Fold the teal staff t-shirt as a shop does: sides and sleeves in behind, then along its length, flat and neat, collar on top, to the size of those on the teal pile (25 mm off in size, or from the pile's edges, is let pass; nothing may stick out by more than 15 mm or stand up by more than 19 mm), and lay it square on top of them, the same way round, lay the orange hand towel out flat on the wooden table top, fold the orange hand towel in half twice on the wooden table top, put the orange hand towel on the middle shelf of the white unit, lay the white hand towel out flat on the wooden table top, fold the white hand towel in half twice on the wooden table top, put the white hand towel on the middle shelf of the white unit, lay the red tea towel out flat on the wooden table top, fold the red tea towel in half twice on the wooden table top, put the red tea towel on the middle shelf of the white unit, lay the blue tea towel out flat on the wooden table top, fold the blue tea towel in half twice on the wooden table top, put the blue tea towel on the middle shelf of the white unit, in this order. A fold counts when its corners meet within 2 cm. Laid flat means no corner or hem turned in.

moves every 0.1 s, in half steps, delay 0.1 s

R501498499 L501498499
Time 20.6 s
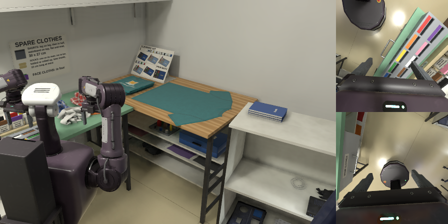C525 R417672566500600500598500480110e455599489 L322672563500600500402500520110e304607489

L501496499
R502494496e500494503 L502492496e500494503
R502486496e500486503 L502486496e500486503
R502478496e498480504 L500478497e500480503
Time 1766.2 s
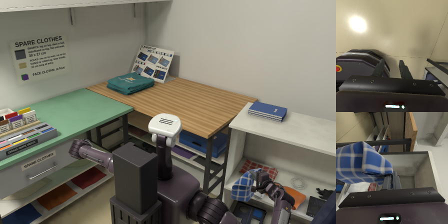C525 R628743567463516591490401513005e614744438 L462809560505600507561492579041e396699550

R514488504500470497500 L451528469493500504500
R514488504500470497500 L452530470493500504500
R512490505499470499500 L451528472494500505500
R511492503500476500500 L460522476496500504500
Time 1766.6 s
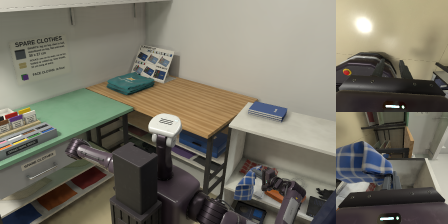C525 R631741568443516581486401510005e621732451 L451816554501600502561498579041e394695546

R508490501501484499500 L471516483497500503500
R504492499500492497500
L495500497499500501500
hold
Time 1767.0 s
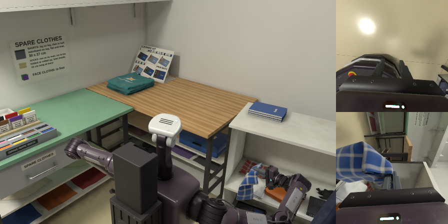C525 R632740568439517578485402509005e623726458 L448817552500600500561500579041e394695545

L500500500
hold
hold
R497500500 L500500500
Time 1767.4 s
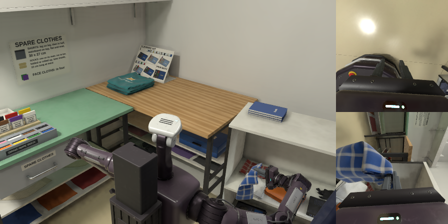C525 R632740568439517578485402509005e623726458 L449817553500600500561500579041e394695546

L499500501
hold
hold
hold
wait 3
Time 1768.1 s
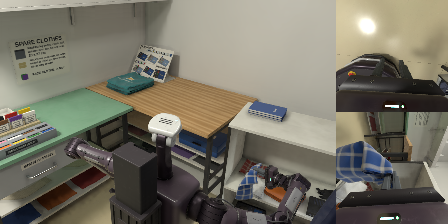C525 R632740569439517578485402509005e622726458 L448817553500600500561500579041e394695546

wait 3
B501500500
B505500500
B513499500
B521497500
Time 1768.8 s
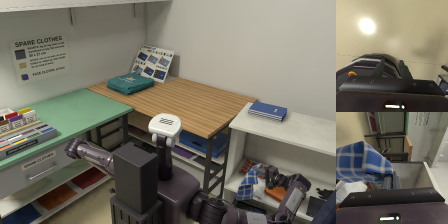C525 R632740569439517578485402509005e624726460 L449817554500600500561500579041e396695548

B529496499
B536495499
B542494499
B547493499
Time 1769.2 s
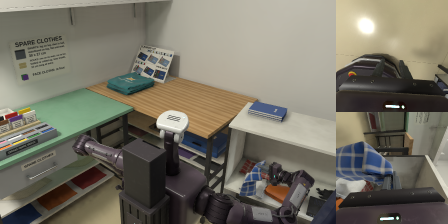C525 R644740581440517578485402509005e635726470 L461817566500600500562500579041e407695559

B552493499
B556493499
B559492499
B560492499
